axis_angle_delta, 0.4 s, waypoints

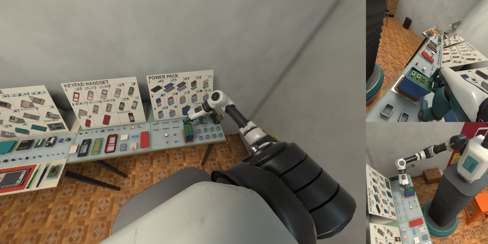R 393 -288 892, 4 12 -99, 34 93 12, 29, tips 16 16 107, 16 78 108, 6 44 74, -9 40 66, -21 39 60. Base. Head -29 54. Camera 57 -41 1506, 50 -28 -82, -48 -88 0

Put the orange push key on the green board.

position: 0.0 0.1 -0.8; rotation: -0.41 -0.91 0.00 0.5; gripper: 3.0; thumb: 0.0 0.0 0.0; index: 0.0 0.0 0.0; middle: 0.0 0.0 0.0; ring: 0.0 0.0 -0.1; little: 0.0 0.0 0.0
base: 0.0 0.0 0.0
head: 0.2 0.0
